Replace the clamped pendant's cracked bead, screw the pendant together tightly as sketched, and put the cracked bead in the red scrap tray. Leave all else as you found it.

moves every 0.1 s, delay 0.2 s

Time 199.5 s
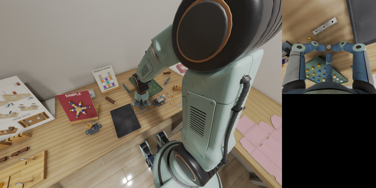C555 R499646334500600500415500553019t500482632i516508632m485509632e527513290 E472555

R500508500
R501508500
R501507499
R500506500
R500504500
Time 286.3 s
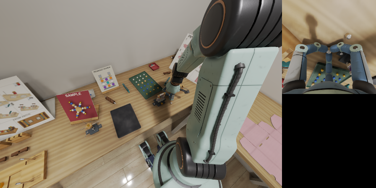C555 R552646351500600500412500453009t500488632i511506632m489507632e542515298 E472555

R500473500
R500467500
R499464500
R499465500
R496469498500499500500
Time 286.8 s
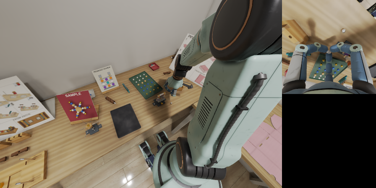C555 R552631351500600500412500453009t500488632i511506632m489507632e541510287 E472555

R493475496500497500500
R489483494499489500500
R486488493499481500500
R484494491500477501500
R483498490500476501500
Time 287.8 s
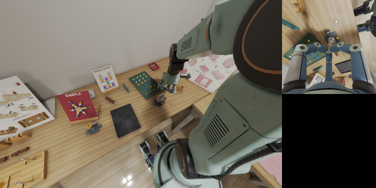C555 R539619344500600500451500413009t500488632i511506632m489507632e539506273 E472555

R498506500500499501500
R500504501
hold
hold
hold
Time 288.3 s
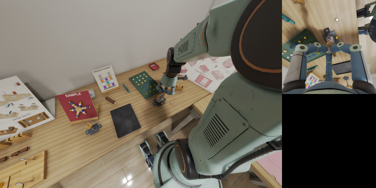C555 R537621343500600500455500411009t500488632i511506632m489507632e539506274 E472555

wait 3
R500501500
R499502500
R499503500
R500503500i497499498m504497497
R500503500
R500503500
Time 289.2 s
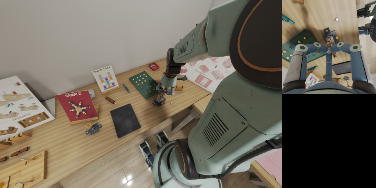C555 R537622343500600500455500411009t500488632i511506632m489507632e539506274 E472555

R500503500
R500503499
R500504499
hold
R500503500
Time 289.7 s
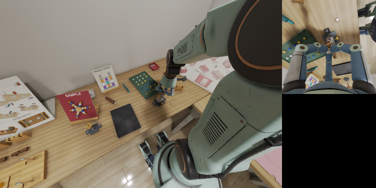C555 R537624343500600500455500411008t500488632i511506632m489506632e539506275 E472555

hold
hold
hold
R500500500500522500500t500505497i493496496m506496496
R500500500500544500500t500508495i489493492m511494492
R500500500500553500500t500509494i488493491m512493491
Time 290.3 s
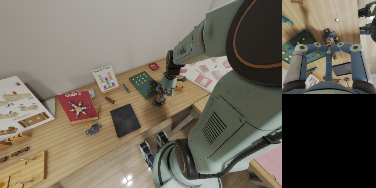C555 R537624343500600500452500412009t500488632i511506632m489506632e539506276 E472555

R500500500500553499500
R500500500500554499500
R500499500501553500500
R500499500501554500500
R500500500500553500500
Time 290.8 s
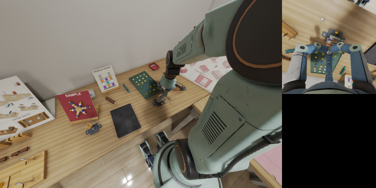C555 R537624343500600500400500492007t500488631i511505632m490506632e539506276 E472555

R500500500500553500500
R500499500501553500500
R500499500501553500500
R500500500500554501500
R500500500500554501500
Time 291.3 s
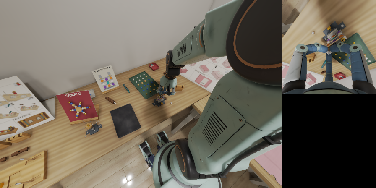C555 R537624343500600500439500579007t500489631i510505632m489506632e539506275 E472555

R500499500500553500500
R500499500501554499500
R500499500501554500500
R500499500500553500500
R501499500500553500500
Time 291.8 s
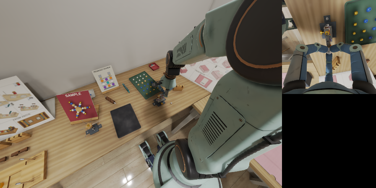C555 R537624343500600500534500594007t500489631i511505632m489506632e539506275 E472555

R501499500501554500500
R500499500501554500500
R500499500500553500500t500508495i487494490m511492492
R500499500500553500500
R500499499501554500500
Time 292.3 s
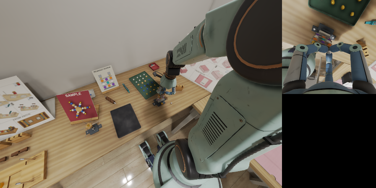C555 R537624343500600500598500522007t500489631i511505632m490506632e539506276 E472555

R500499499501554500500
R500500499500554500500
R500500499500554500500
R500499499500554500500
R500499499500551500500t500506496i490495493m508494493
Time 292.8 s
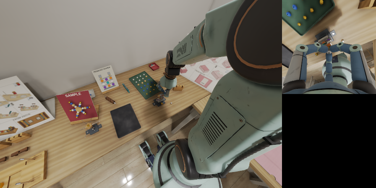C555 R537624343500600500572500430007t500489631i511505632m490506632e539506276 E472555

R500500499500532500500t500502499i496498498m503498498
R500499500500508500500t500499500i501501500m499501500
R500498500500479500500t500497500i502502500m498501500
R500497500500456499500
R500497500500445499500
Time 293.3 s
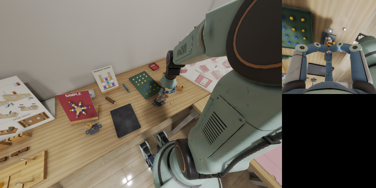C555 R537624343500600500526500404010t500487632i512505633m488507633e539506275 E472555

R500497500499443500500t500500499
R500498500499444500500t500501500
R500499500500444500500t500500501i501500500m499501500
R500500500500444500500i501501500
R500500500499444500500
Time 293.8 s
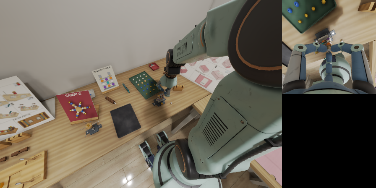C555 R537623343501600500596500471012t500486632i513507632m488507632e539506274 E472555

R500500500499443500500t500499500
R500500500499444500500
R500500500500445500500
R500500500500444500500
R500500500499443500500
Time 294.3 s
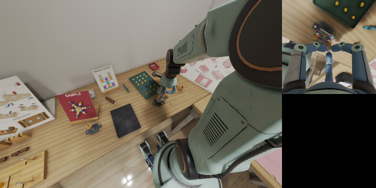C555 R537623343500600500573500568015t500485632i513507632m487508632e539506274 E472555

R500500500499444500500
R500500500499444500500
R500500500500444500500
R500500500500443500500
R500500500499444500500
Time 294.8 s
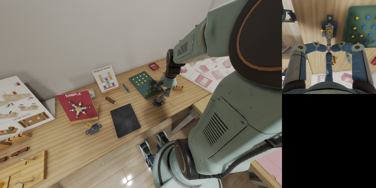C555 R537623343500600500477500597015t500484632i513507632m487508632e539506274 E472555

R500500500499444500500
R500500500500444500500
R500500500500443500500
R500500500500443500500
R500500500500444500500
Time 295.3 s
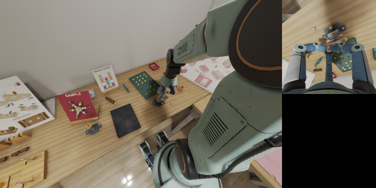C555 R537623343500600500404500529015t500484632i513507632m487508632e539506275 E472555

R500500500500444500500
R500500500500444499500
R500500500500443499500
R500500500499443500500
R500500500499448500500t500505500i496498500m504498500
